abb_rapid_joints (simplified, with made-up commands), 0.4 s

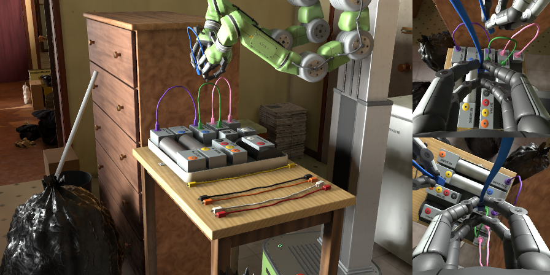R joints -6 -23 87 60 60 -131 111, 534 -95 340, 32 25 -91, 61 -79 0, 3, tips 19 -9 146, 18 10 147, -18 6 146, -18 -6 145. L joints -2 -11 63 72 88 -130 83, 528 21 334, 20 -65 -73, -96 -29 0, 1, tips 18 8 146, 18 -9 146, -18 -6 145, -18 5 145. Torso joints 813. Base. Camera 874 1656 636, -19 -93 -31, -98 20 0
T_ROB_R: MoveAbsJ [-6.2,-22.8,87.4,60.3,60.3,-130.6,111.3], v10, fine, tool0;
T_ROB_R: g_MoveTo 2.8;
T_ROB_R: Set_thumb [18.7,-8.8,146.5];
T_ROB_R: Set_index [18.4,9.9,146.7];
T_ROB_R: Set_middle [-18.4,5.5,145.7];
T_ROB_R: Set_ring [-18.4,-5.8,145.4];
T_ROB_L: MoveAbsJ [-1.8,-10.8,62.7,72.1,88.2,-129.7,82.9], v10, fine, tool0;
T_ROB_L: g_MoveTo 1.3;
T_ROB_L: Set_thumb [18.0,8.3,146.3];
T_ROB_L: Set_index [18.4,-9.0,146.1];
T_ROB_L: Set_middle [-18.4,-5.6,145.1];
T_ROB_L: Set_ring [-18.4,4.5,145.2];
Set_torso [813.5];
Set_base [0.0,0.0,0.0];

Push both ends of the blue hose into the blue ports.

T_ROB_R: MoveAbsJ [-6.4,-22.8,87.4,60.4,60.1,-130.7,111.4], v150, fine, tool0;
T_ROB_R: g_MoveTo 0.0;
T_ROB_R: Set_thumb [18.7,-1.0,143.1];
T_ROB_R: Set_index [18.4,-3.3,141.3];
T_ROB_R: Set_middle [-18.4,-4.1,141.4];
T_ROB_R: Set_ring [-18.4,3.7,141.1];
T_ROB_L: MoveAbsJ [-1.6,-10.9,62.7,72.2,88.4,-129.7,82.8], v150, fine, tool0;
T_ROB_L: g_MoveTo 0.0;
T_ROB_L: Set_thumb [18.1,-9.4,136.5];
T_ROB_L: Set_index [18.4,16.8,132.2];
T_ROB_L: Set_middle [-18.4,17.2,132.2];
T_ROB_L: Set_ring [-18.4,-18.2,131.5];
Set_base [2.5,-1.6,-5.6];
